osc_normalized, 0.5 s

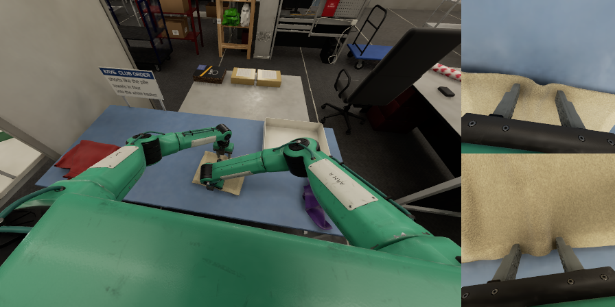R 441 156 19, 15 -1 -99, -9 -100 0, 56. L 636 146 18, -6 0 -100, -8 -100 0, 57. Base. Head 10 55. Camera 126 14 810, 56 10 -82, 17 -98 0

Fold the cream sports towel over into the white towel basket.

[0.001, 0.000, 0.000, 0.008, 0.001, -0.010, 0.18, -0.001, 0.001, 0.000, -0.004, 0.008, 0.002, 0.19, 0.000, 0.000, 0.000, 0.000, 0.000]
